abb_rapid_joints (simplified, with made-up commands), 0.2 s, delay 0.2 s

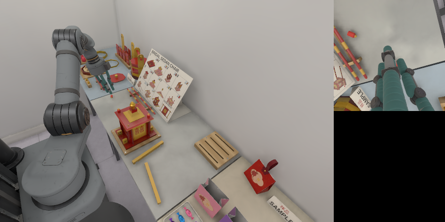R joints -57 -8 55 67 -36 73 127, 402 519 856, 20 -14 -97, -95 -28 -15, 28. Torso joints 720. Base. Camera 162 -339 1505, 45 56 -70, 80 -59 5
MoveAbsJ [-57.0,-8.2,54.8,66.6,-36.0,73.2,126.8], v10, fine, tool0;
g_MoveTo 27.7;
Set_torso [720.0];
Set_base [0.0,0.0,0.0];

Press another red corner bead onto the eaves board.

MoveAbsJ [-53.8,-6.1,63.0,58.7,-19.6,64.9,127.0], v200, fine, tool0;
Set_base [0.0,-0.2,0.0];
